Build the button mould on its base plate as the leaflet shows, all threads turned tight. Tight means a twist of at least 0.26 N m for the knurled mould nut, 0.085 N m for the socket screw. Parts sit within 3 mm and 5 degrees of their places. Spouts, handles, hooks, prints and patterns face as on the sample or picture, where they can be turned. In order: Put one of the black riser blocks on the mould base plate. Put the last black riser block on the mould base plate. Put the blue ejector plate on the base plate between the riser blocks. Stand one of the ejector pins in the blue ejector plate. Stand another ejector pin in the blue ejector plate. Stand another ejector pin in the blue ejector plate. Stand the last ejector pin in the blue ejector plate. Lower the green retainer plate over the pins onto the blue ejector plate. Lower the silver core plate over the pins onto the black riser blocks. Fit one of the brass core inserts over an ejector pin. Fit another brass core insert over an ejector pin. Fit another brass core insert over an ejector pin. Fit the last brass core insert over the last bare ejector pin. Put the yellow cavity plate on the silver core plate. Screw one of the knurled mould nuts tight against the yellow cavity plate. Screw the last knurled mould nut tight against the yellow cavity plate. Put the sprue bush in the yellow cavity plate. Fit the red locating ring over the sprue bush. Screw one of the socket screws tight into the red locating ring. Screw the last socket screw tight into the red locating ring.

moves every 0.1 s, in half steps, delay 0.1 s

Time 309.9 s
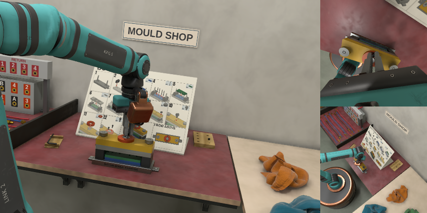C514 R488586480500600500594500535008

R501496498500610500500
R500496498500566500500
hold
hold
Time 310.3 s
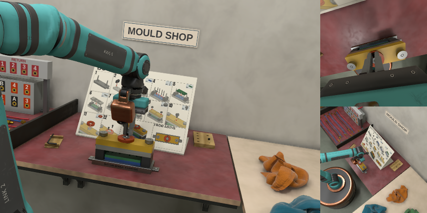C514 R488586480500600500598500479008

hold
hold
R500496498500500500510
R500496498500500500509
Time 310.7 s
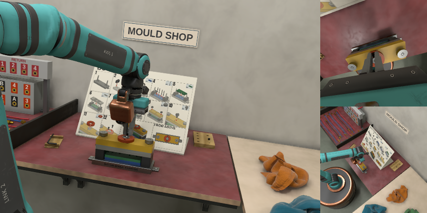C514 R488586480500600500597500477008

hold
hold
R500500498500492500500
R500500498500454500500
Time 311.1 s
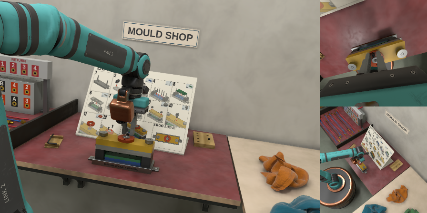C514 R488585480500600500597500477017

R500498498500410500500
R500498498500374500500
R498498498500356500500
R498498500500350500500
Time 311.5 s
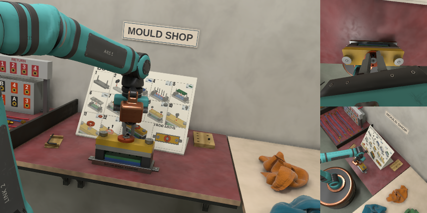C514 R488585480500600500598500521017

R498498499500348500500
R498498499500346500500
R500498497500346500500
R499498498502346499500
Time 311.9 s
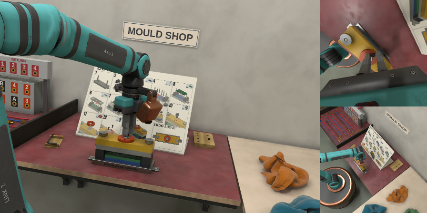C514 R488585480500600500553501585017

R499498498502346499500
R500498498502346500500
R500498498500346500500
R500498498500346500500
